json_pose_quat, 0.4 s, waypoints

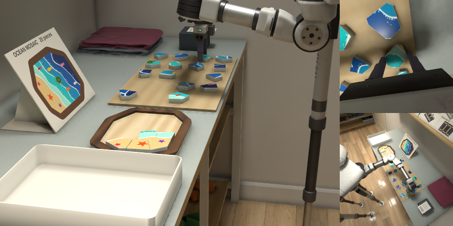R 443 -507 34, 0 0 -100, -43 -90 0, 59. Base. Camera 939 1526 626, -16 -91 -37, -98 18 -2
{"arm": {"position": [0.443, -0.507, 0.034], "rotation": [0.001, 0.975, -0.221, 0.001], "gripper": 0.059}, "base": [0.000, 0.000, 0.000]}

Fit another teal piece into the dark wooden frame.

{"arm": {"position": [0.444, -0.507, 0.059], "gripper": 0.054}}
